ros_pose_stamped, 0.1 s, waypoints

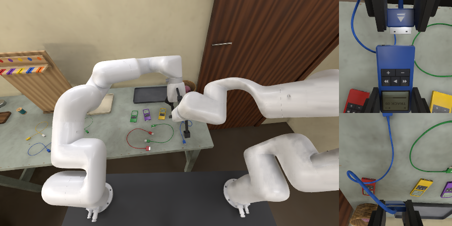R 378 -68 142, 45 7 -89, -14 99 0, 25. L 477 -58 94, -48 -7 -88, -14 99 0, 39. Camera -27 -2 699, 61 -1 -79, -2 -100 0
right_pose: {position: {x: 0.3782, y: -0.0677, z: 0.1417}, orientation: {x: -0.070, y: 0.970, z: 0.017, w: 0.231}}
right_gripper: {position: 0.0249}
left_pose: {position: {x: 0.4766, y: -0.0582, z: 0.0940}, orientation: {x: 0.070, y: -0.966, z: 0.016, w: 0.249}}
left_gripper: {position: 0.0388}

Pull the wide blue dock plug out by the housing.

right_pose: {position: {x: 0.3663, y: -0.0693, z: 0.1476}, orientation: {x: -0.069, y: 0.972, z: 0.016, w: 0.222}}
right_gripper: {position: 0.0010}
left_pose: {position: {x: 0.4774, y: -0.0586, z: 0.0933}, orientation: {x: 0.068, y: -0.967, z: 0.018, w: 0.247}}
left_gripper: {position: 0.0291}
